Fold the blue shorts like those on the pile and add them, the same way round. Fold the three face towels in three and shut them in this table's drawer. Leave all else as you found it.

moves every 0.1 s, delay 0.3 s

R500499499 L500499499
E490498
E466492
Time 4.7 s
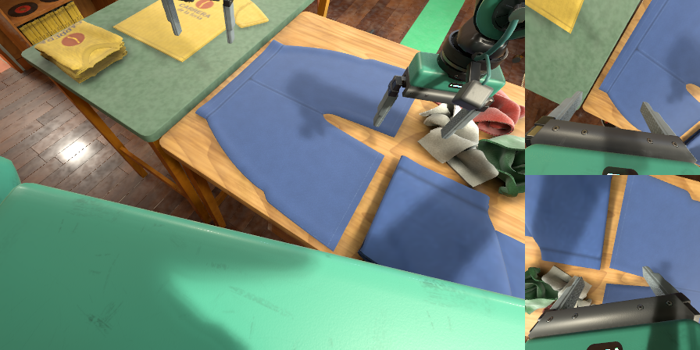C561 R567587323500600500403500523110e646544275 L467579378500600499597500477110e386535334 E513561

E433485
E400478
E378473
E371471
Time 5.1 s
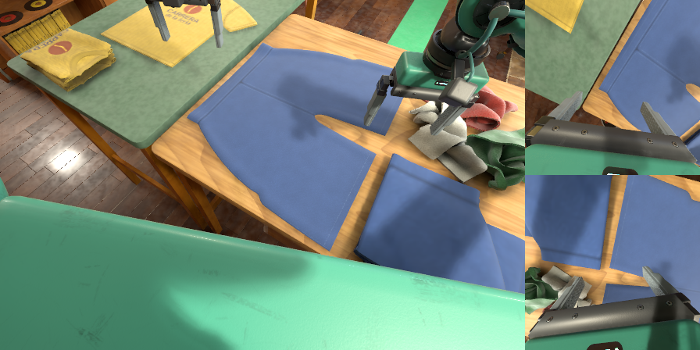C559 R551587333500600500400500506110e637545298 L444579370500600499600500494110e371536313 E504559

E381474
E406479
E442487
hold
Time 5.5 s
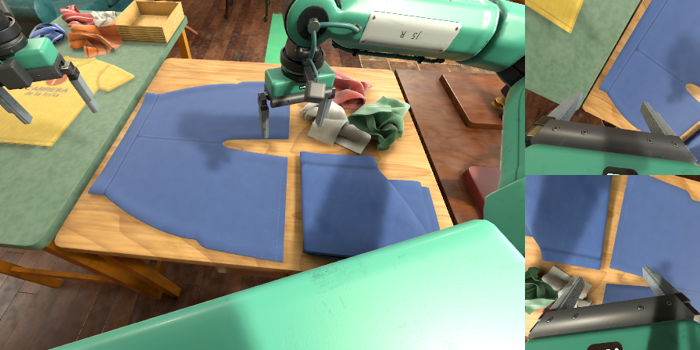C553 R499589343500600500408500460110e592547352 L387581327500600499592500540110e348538244 E477553

hold
hold
hold
hold
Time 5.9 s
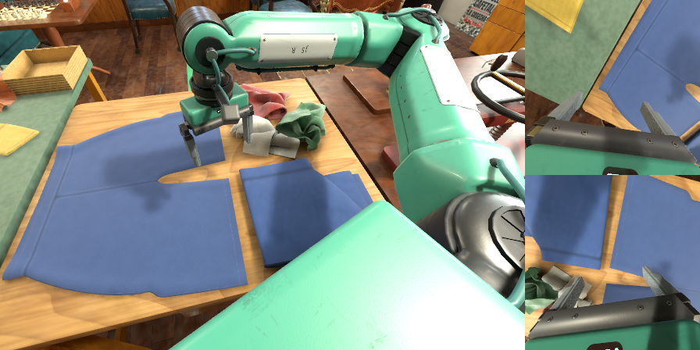C550 R477590340500600500418500443110e566547367 L370582303500600499582500557110e349538213 E465550

hold
E501500
E512500
E531499
E557498
E585497
E611495
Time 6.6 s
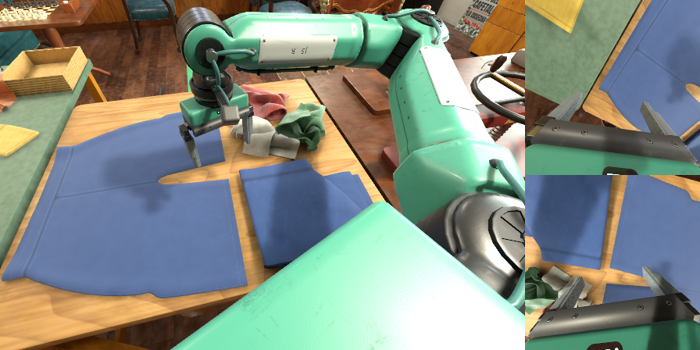C550 R485590342500600500414500448110e575547362 L375582311500600499586500552110e348539224 E469550

E634494
E652494
E665493
E672493
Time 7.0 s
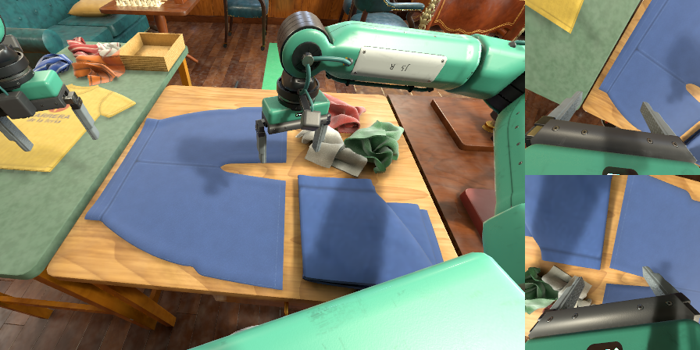C549 R538591336500600500400500494110e628548312 L427583359500600499600500506110e362539294 E497549

E674493
E670493
E660493
E644494
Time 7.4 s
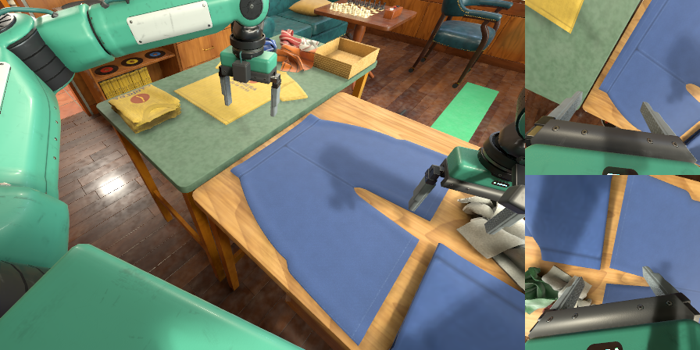C548 R594591291500600500416500555110e651548218 L519583376499600500583500445110e428539363 E534547

E624495
E600496
E573497
E544498
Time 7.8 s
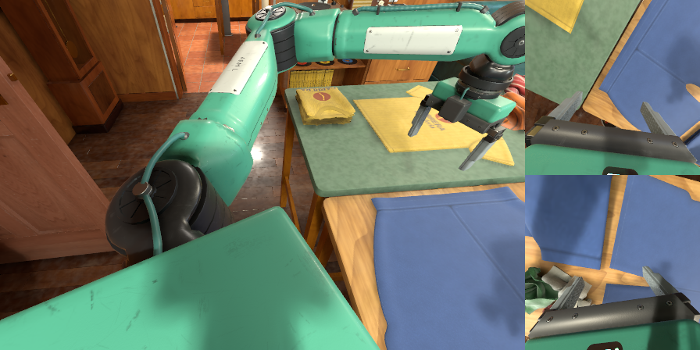C546 R611592221500600500467500594110e613549128 L604584334499600500533500406110e524540379 E571546

hold
hold
hold
hold
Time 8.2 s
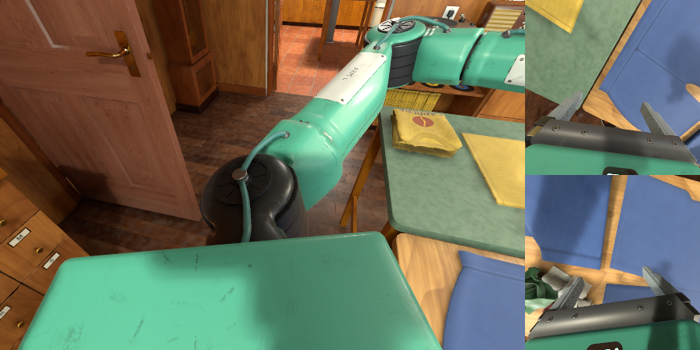C545 R606592192500600500492500600110e583549102 L627584304499600500508500400110e561540367 E586545

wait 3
B499506498
B498516494
B497529490
B497540486
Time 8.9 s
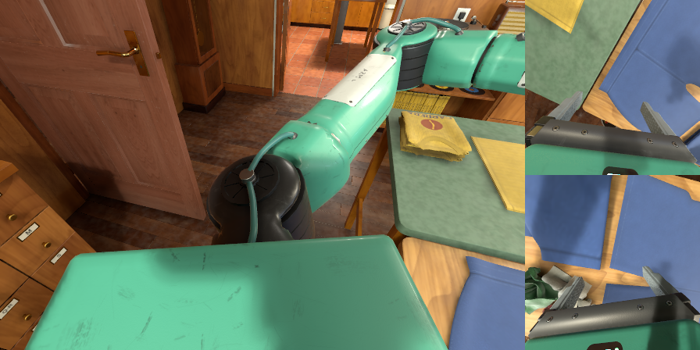C545 R605592192500600500493500600110e582549102 L628584303499600500507500400110e562540368 E586545

B496550483
B495557480
B494562478
B494564477
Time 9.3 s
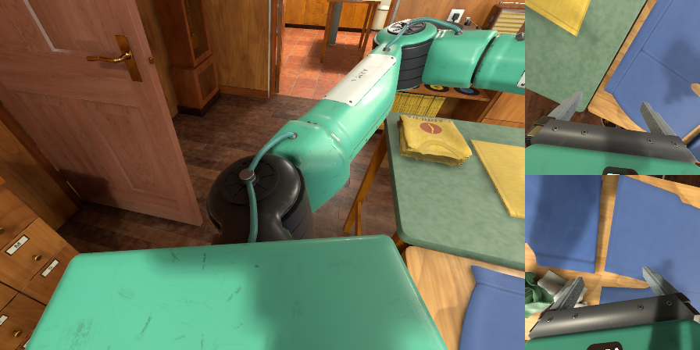C545 R605592192500600501493499600110e582549105 L628584303499600500507500400110e562540370 E586545

B495564478
B495561479
B495555481
B496547484
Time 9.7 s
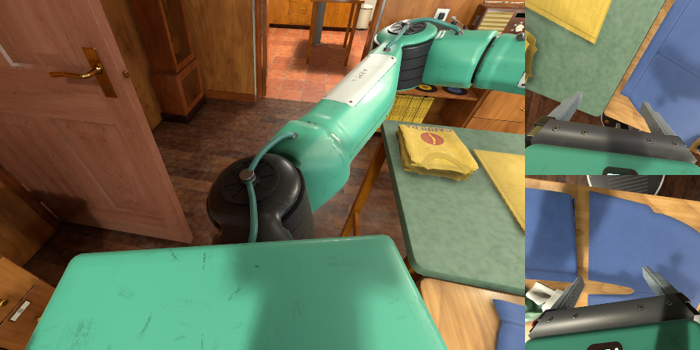C545 R605592192500600500493500600110e582549104 L628584303499600500507500400110e563540370 E586545

B497537487
B498525491
B499512496
hold
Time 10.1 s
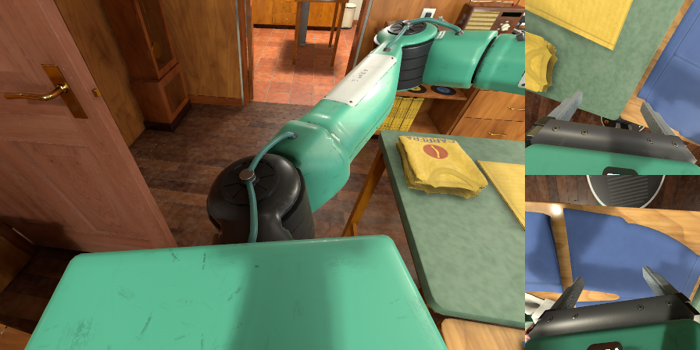C545 R606592192500600500493500600110e582549102 L628584303499600500507500400110e563540368 E586545

hold
hold
hold
hold
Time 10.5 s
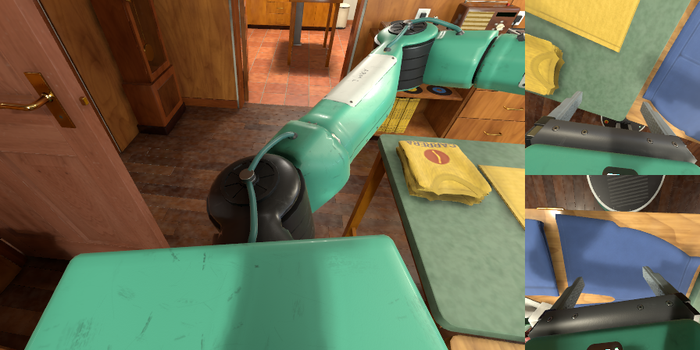C545 R605592191500600500493500600110e583549101 L628584303499600500507500400110e562540367 E586545

hold
hold
E497500
E483501
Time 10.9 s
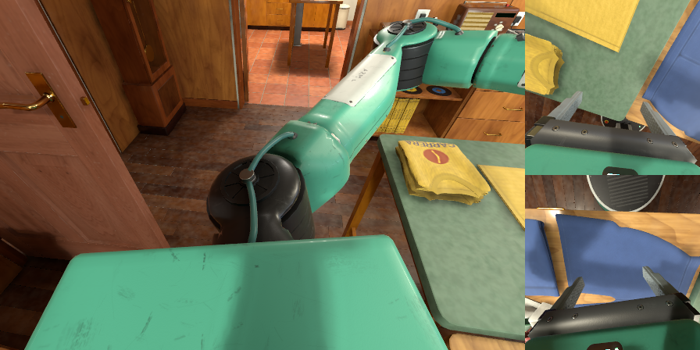C545 R605592192500600500493500600110e583549102 L628584303499600500507500400110e562540367 E586545

E459501
E429502
E400503
E374504
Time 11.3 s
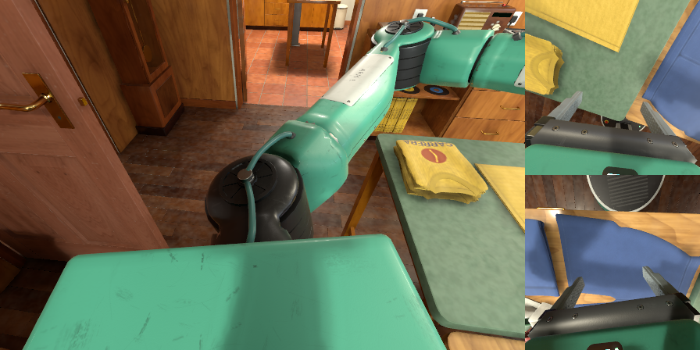C545 R607592196500600500489500599110e587549105 L625584308499600500511500401110e557540369 E584545

E354505
E340505
E334505
E336505
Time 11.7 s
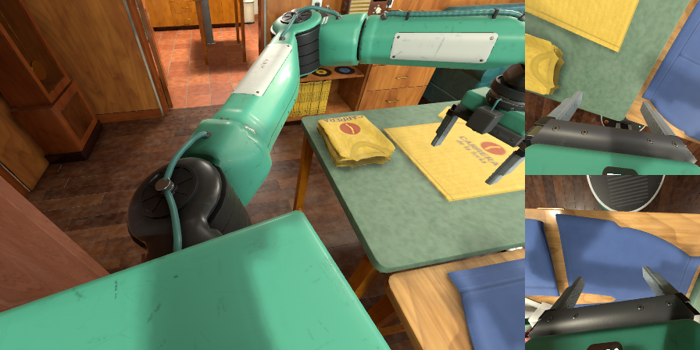C546 R609592253500600500441500581110e637549165 L570584360499600500559500419110e480540380 E554546

E346505
E363504
E387503
E416503
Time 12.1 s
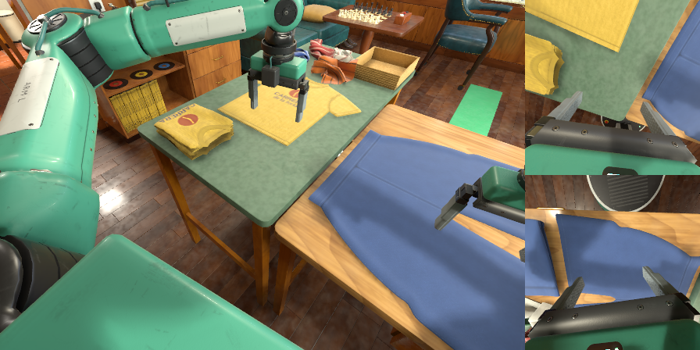C547 R575591313500600500405500532110e649548258 L481583376500600499595500468110e396539340 E519547

E448502
hold
hold
hold
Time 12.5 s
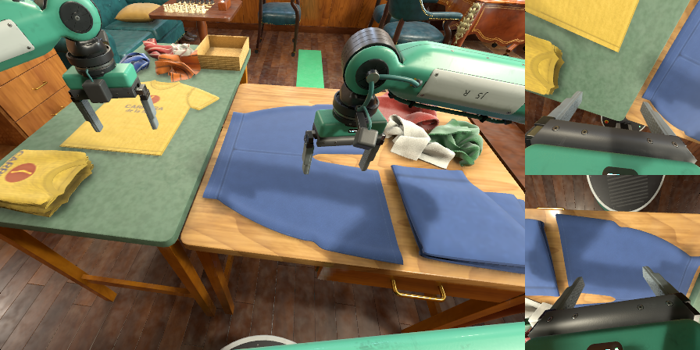C548 R525591339500600500402500482110e617548326 L412583350500600499598500518110e356539277 E490548

hold
hold
hold
R503501497500504500500 L503501499500497500500
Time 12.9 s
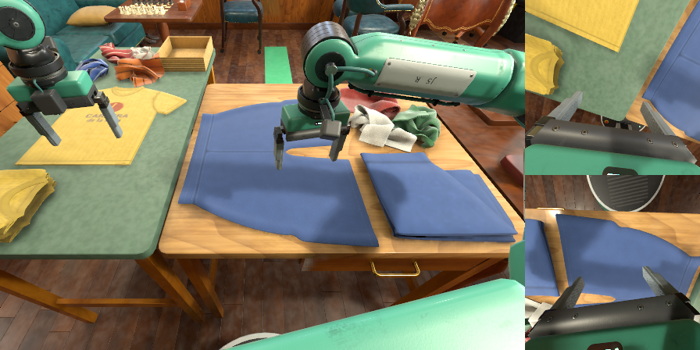C548 R521591340500600500402500479110e614548330 L408583347500600499598500521110e354539272 E488548

R506503496500508500494 L506504499500494500494
R509506494500512500500 L510508499500491500500
R511507492500515500495 L512510500500489500489
R512508492500516500500 L513510500500488500500
R513508492500517500495 L513510500501487500496
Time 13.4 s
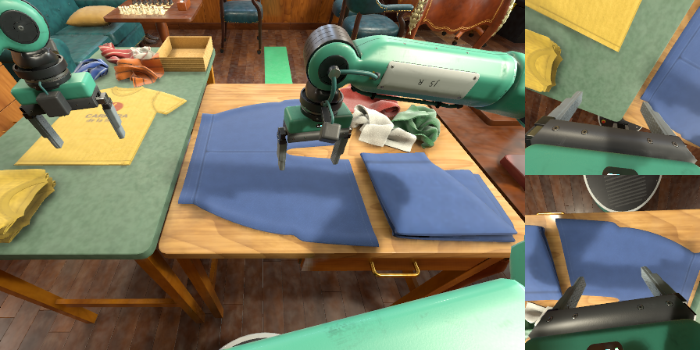C548 R524592339500600500401500489104e616549329 L410585347500600499596500529104e355540273 E488548

R513508491500517500500 L513510500501487500500
R512508491500517500496 L512510499500487500496
R512508492500517500500 L512511499500487500500
R512508492500517500496 L513511500500488500495
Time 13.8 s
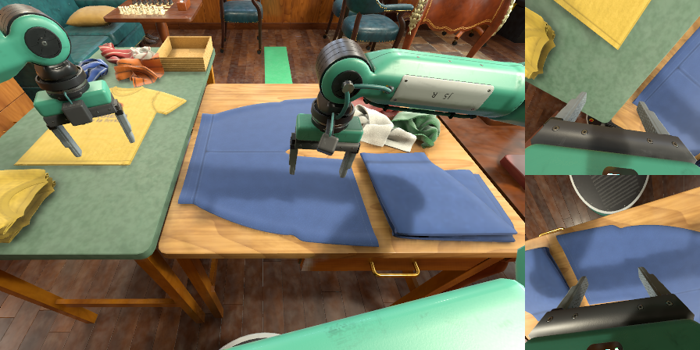C548 R529596336500600500401499514095e621551325 L416590347500600500588500547095e356541276 E488548

R513507492500517500500e510501490 L513510500500488500500
R512507492500517500496e511500490 L513510500500487500496
R512507492500517500500 L512510499500487500500
R512508491500516500495 L512511499501487500496e506502508
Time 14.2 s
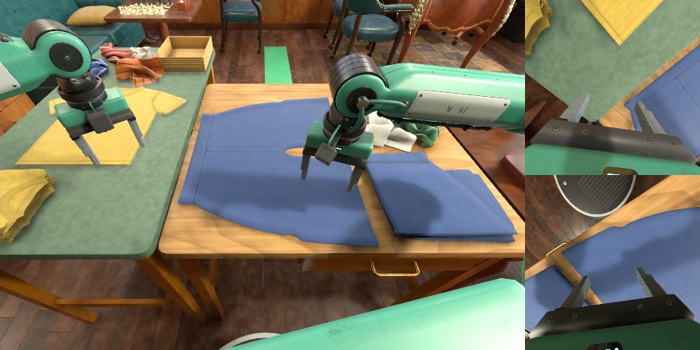C548 R534600333500600500408500539087e627552321 L421595347500600499578501563086e358542279 E488548

R512508492500516500500 L512511500501487500500e506502508
R512508492500517500496 L513510500500488499496e506503508
R512508492500517499500 L513510500500488499500e506504508
R512508491500517499496 L512510500500487500495e506504508
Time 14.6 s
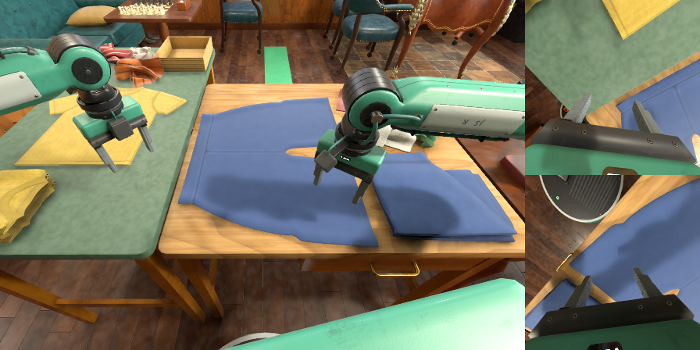C548 R539604330499600500421499561078e632554316 L427600348499600500564500577078e360543283 E488548

R512508491500517500500 L512510499500487500500e507504509
R512508492500517500495 L512511499500488500496e507502508
R512508492500517500500 L512511499501488500500e507503508
R512508492500517500496 L512510500501487500496
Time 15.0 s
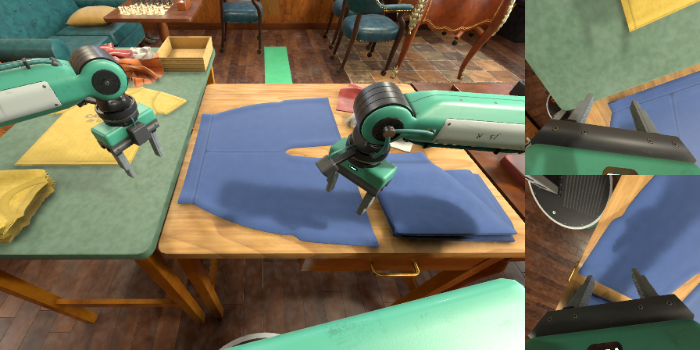C548 R545608326500600500439500579070e637555311 L432605348500600499548501588069e363545286 E488548

R512507491500517500500 L513510500500487500500
R512508491500516500496 L512511500500487500495
R512508492500516500500 L512510500501487500500
R512508492500517499496 L512510500501488500496
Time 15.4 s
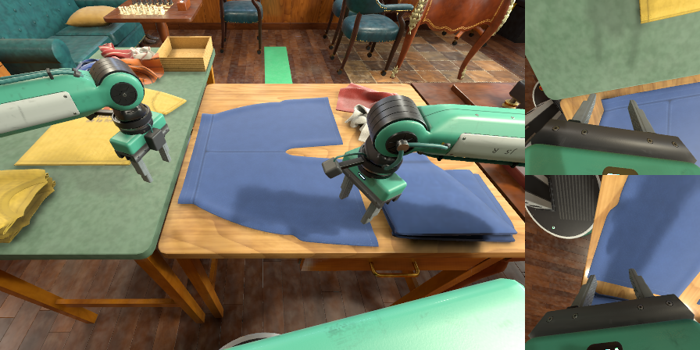C548 R550611323500600500461500592061e641557304 L437609348500600500531500595061e366546290 E488548

R512507491500517499500 L512511499500488499500
R511507492500516500500 L512511499500488499500
R509506493500513500500 L509508499500490500500
R506504495500510500500 L506505500500493500500
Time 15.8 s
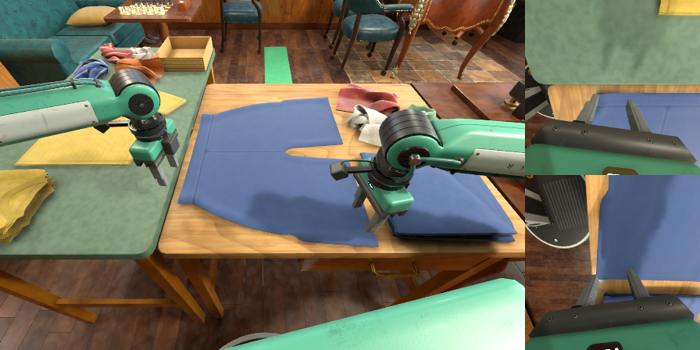C548 R555615320500600500485500599053e646558298 L443614348500600500512500599052e369548293 E488548

R503501497 L503503500500496500500
R500500498501501500497 L501501499500498500497
R499499499 L499499499501500500497
L499499499
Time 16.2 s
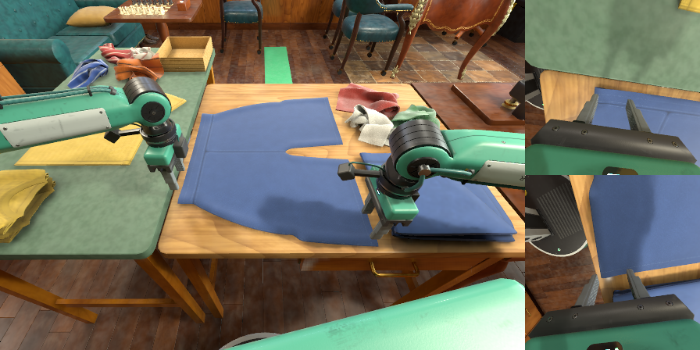C548 R558617318500600500500500600052e648559293 L446617349500600500500500600052e371549295 E488548

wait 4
R499498498 L499498498
hold
hold
hold
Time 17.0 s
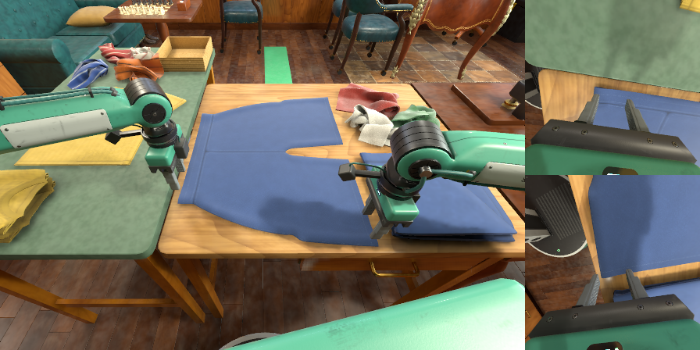C548 R558617318500600500500500600050e648559293 L446617349500600500501500600049e371549295 E488548

R500502499 L500503498
R501506499 L502506497
R501510499500501500500 L503510496e503504503
R502513499 L504513496499500500500e504505504
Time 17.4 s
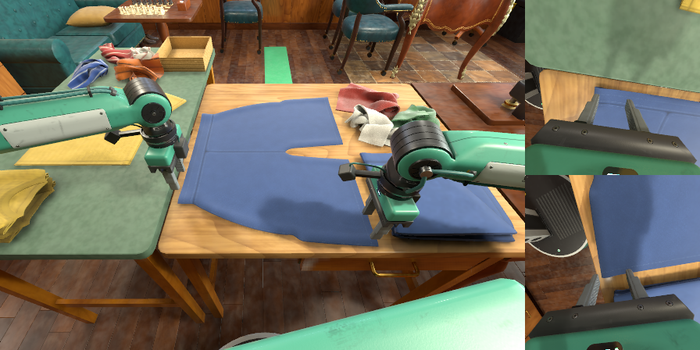C548 R558618318500600500500500600050e648559293 L446617348500600500501500600049e371550295 E488548

R502514499 L505514495e504506504
R502513499500500499500 L505514495
R501510499 L503511496
R501507499 L502508497
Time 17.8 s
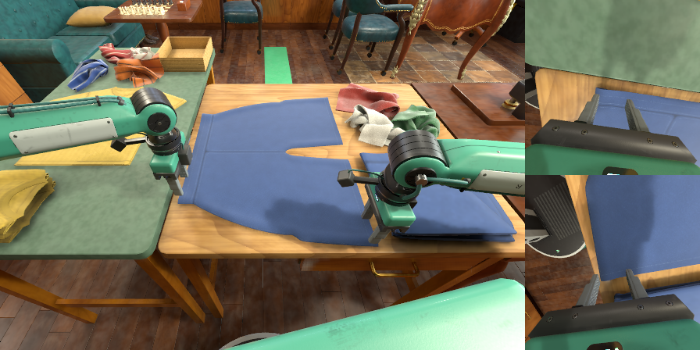C548 R559623318500600500501500600050e648560292 L448623347500600499501501600049e372552296 E488548

R500503499500500500500 L501503498
hold
hold
hold
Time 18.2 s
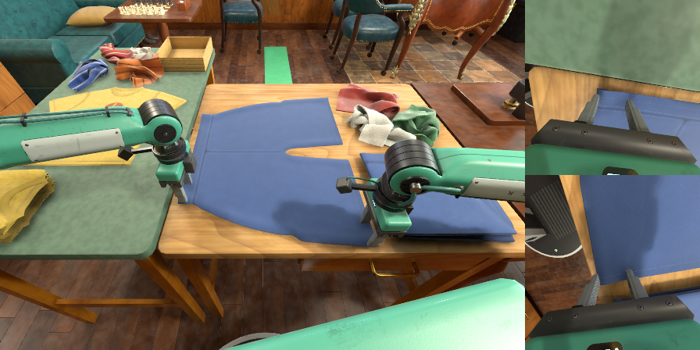C548 R560627318500600500501500600050e648561293 L449627346500600499501501600049e372554297 E488548

R500500499 L500501499
R500501499 L500502499
R500502499 L499503499
R499502499 L499502499
R499501499 L499502499
R499501499 L500503499
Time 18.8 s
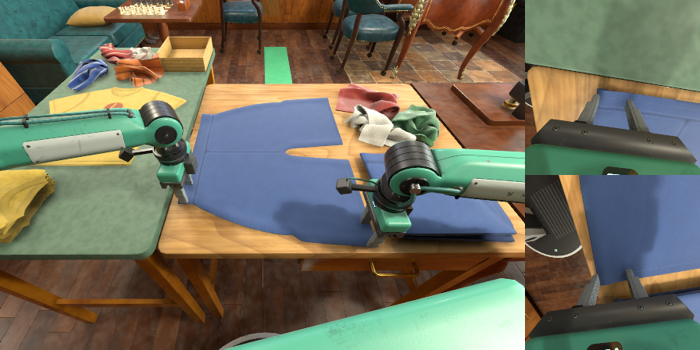C548 R560627318500600500501500600050e648561292 L449628346500600499501501600049e372554297 E488548

R500501499 L500503499
R500502499 L500502499
L499501499
hold
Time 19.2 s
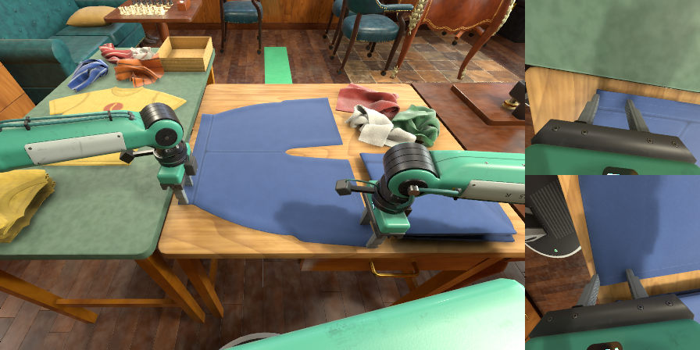C548 R560629318500600500501500600050e648562293 L449629346500600499501501600049e373555297 E488548

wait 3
L500501499
R499501499 L500502499
hold
R500502499 L499502499
hold
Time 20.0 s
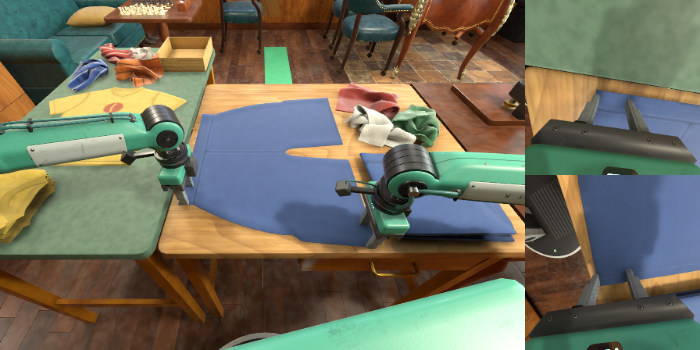C548 R560629318500600500501500600050e648562293 L449630346500600500501500600049e373555297 E488548

R500501500499500500490 L499502500500499500490
R500501501499500500490 L500502501500499500490
R499502501499500500494 L500502501499500500495
R499502502 L499502502
R500502502500500500492 L499503502500500500490
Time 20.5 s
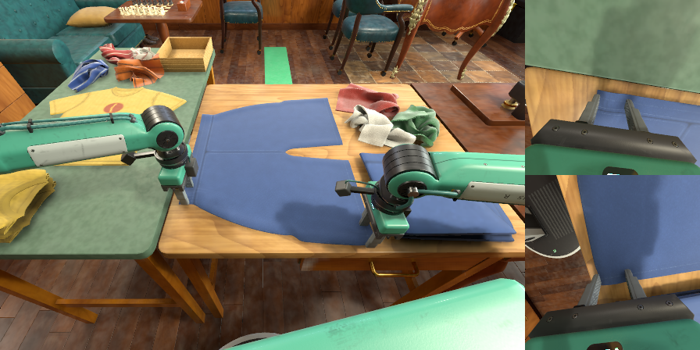C548 R560629319500600500501500600040e648562293 L449630346500600500500500600039e373556297 E488548

R500502503 L499502503
R500501502499500500493 L499502502500500500495
R500501503 L499502503
R500502502500500500493 L499502503500500500492
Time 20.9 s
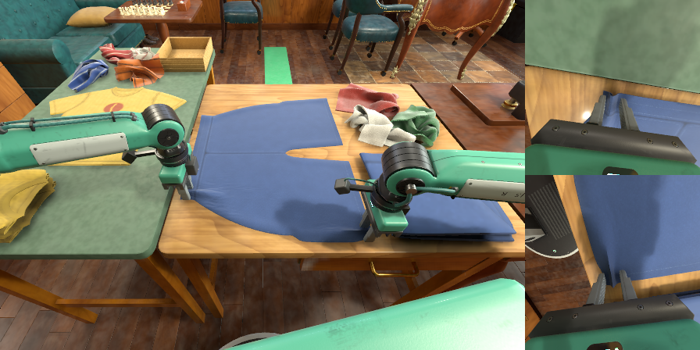C548 R560629320500600500501500600026e648562293 L449630348500600500500500600025e373556298 E488548

R500502502 L499502503
R500502502500500500495 L499502502500500500495
R500502503 L499502503
R500501503 L499502503
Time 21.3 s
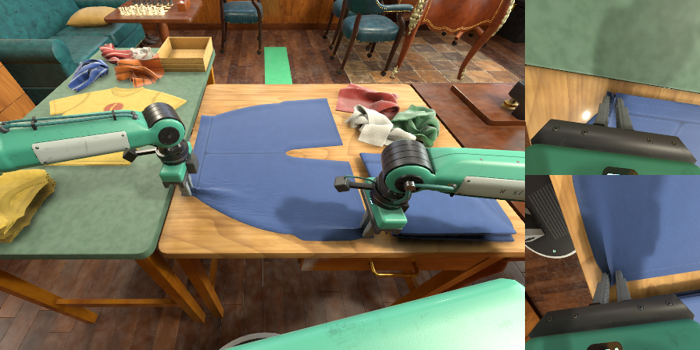C548 R560629321500600500501500600013e648562294 L449630349500600500500500600012e374556298 E488548

R500502503 L499502503
R500502503 L498502502
hold
R500501500
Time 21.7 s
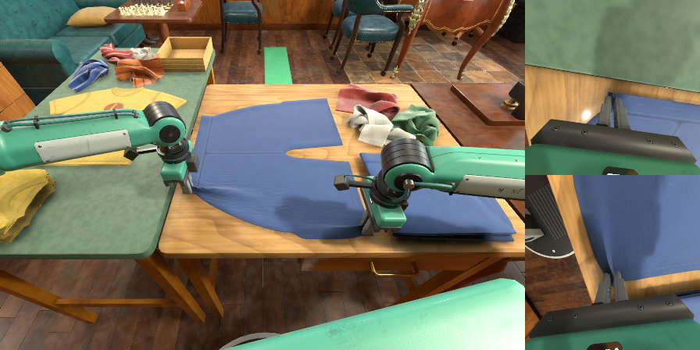C548 R560629322500600500500500600007e648562294 L449630350501600500501500600007e374556299 E488548

hold
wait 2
R500495501 L499498501
R500487502 L499493502
R500477505 L499487503
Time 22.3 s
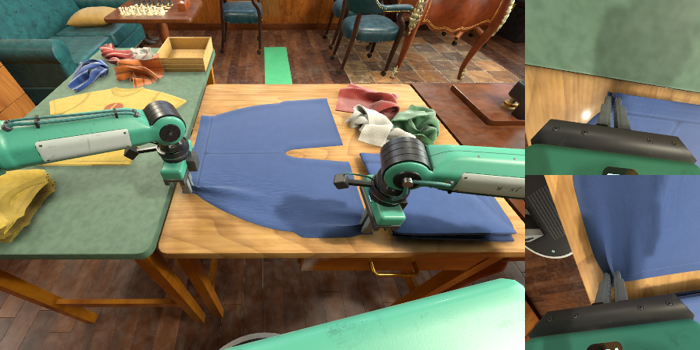C548 R560629323500600500500500600007e647562294 L449630350501600500501500600007e374556299 E488548

R500470507 L499482503
R500467509 L499481503
R499468511 L499482504500499501500
R499469514 L499483506
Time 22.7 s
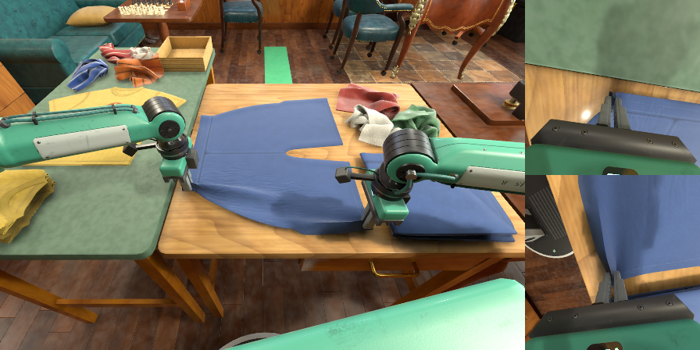C548 R560622324500600500501500600006e648560294 L449626351500600500500500600006e374554298 E488548

R500470515 L500484506
R500471516 L500485506
R499471517 L499485507
R499472519 L499485508
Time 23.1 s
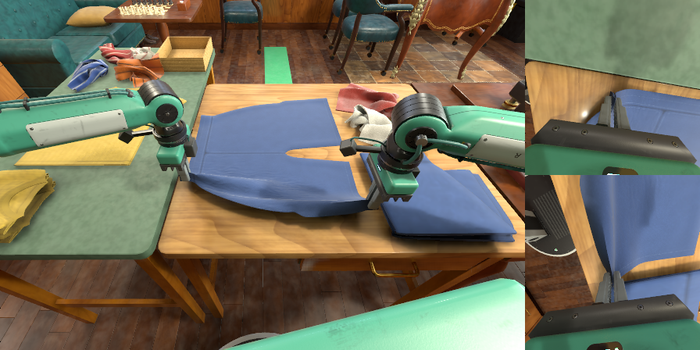C548 R560608330500600500501500600006e646557296 L449619354500600500500500600006e375551299 E488548

R499473520e491491513 L499486508
R499474521e491490514 L499487508e506492503
R500475522e489490514 L499487509
R500476523 L500487509
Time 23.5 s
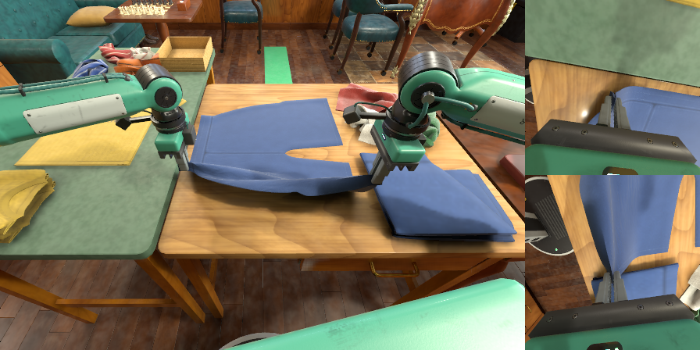C548 R560596338500600500501500600006e644554301 L449613357500600500500500600006e377548300 E488548

R500477523 L499488510
R499478524 L499489511
R499480525 L499489512
R499481527 L500490512
